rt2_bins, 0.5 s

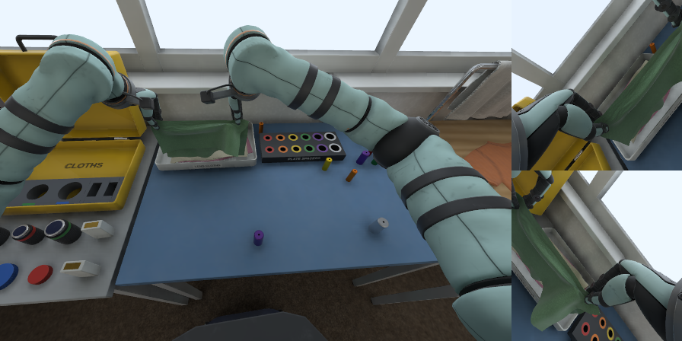R 616 -30 182, 0 0 -100, 99 11 0, 0, tips 12 31 106, 18 42 105, 3 40 107. L 630 172 167, 0 0 -100, -98 17 0, 0, tips 13 -31 105, 17 -43 106, 3 -41 104. Base. Head -8 38. Camera 210 -11 491, 60 -11 -79, -14 -99 4

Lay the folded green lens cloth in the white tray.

0 128 128 113 128 128 128 254 128 128 128 128 128 128 128 128 128 128 128 113 128 128 128 255 128 128 128 128 128 128 128 128 128 128 128 128 128 128
